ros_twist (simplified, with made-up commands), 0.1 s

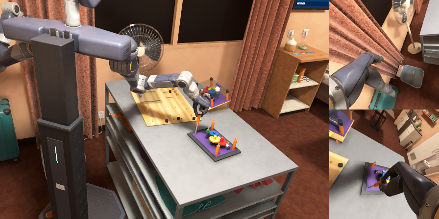R 273 -573 150, 0 0 -100, 38 -92 0, 3, tips 15 34 124, 16 59 125, 6 45 62, -10 42 56, -22 41 51. L 367 495 325, 0 0 -100, -100 0 0, 96, tips 15 12 123, 21 -106 124, 4 -106 125, -13 -107 122, -28 -104 102. Base. Camera -1013 -669 924, 84 19 -52, 28 -96 10

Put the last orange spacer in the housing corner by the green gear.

right_twist: {linear: {x: -0.003, y: 0.000, z: -0.022}, angular: {x: 0.00, y: 0.00, z: 0.00}}
right_gripper: {position: 0.000}
right_thumb: {thumb_x: 0.000, thumb_y: 0.000, thumb_z: 0.000}
right_index: {index_x: 0.000, index_y: 0.000, index_z: 0.000}
right_middle: {middle_x: 0.000, middle_y: 0.000, middle_z: 0.000}
right_ring: {ring_x: 0.000, ring_y: 0.000, ring_z: 0.000}
right_little: {little_x: 0.000, little_y: 0.000, little_z: 0.000}
left_twist: {linear: {x: 0.000, y: 0.000, z: 0.000}, angular: {x: 0.00, y: 0.00, z: 0.00}}
left_gripper: {position: 0.096}
left_thumb: {thumb_x: 0.000, thumb_y: 0.000, thumb_z: 0.000}
left_index: {index_x: 0.000, index_y: 0.000, index_z: 0.000}
left_middle: {middle_x: 0.000, middle_y: 0.000, middle_z: 0.000}
left_ring: {ring_x: 0.000, ring_y: 0.000, ring_z: 0.000}
left_little: {little_x: 0.000, little_y: 0.000, little_z: 0.000}
cmd_vel: {linear: {x: 0.000, y: 0.000}, angular: {z: 0.00}}
